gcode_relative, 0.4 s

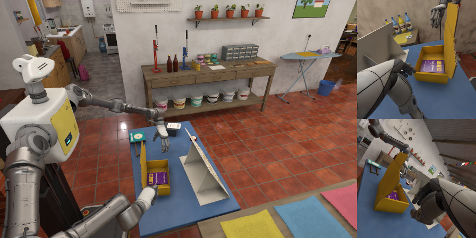R 517 -225 942, 25 42 -87, 46 74 49, 17, tips 17 38 133, 24 69 135, 6 74 135, -12 24 95. L 568 215 908, -29 -11 -95, -53 85 6, 104, tips 8 16 130, 25 -118 132, 6 -119 132, -11 -119 128. Base. Camera 570 -867 1821, 11 83 -54, 99 -13 0

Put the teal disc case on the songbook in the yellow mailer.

T1 G91 G1 X0.0 Y0.4 Z0.1 A0.0 B0.0 C0.0 S16.7
T2 G91 G1 X-37.1 Y60.4 Z0.2 A2.2 B-2.2 C16.0 S103.6
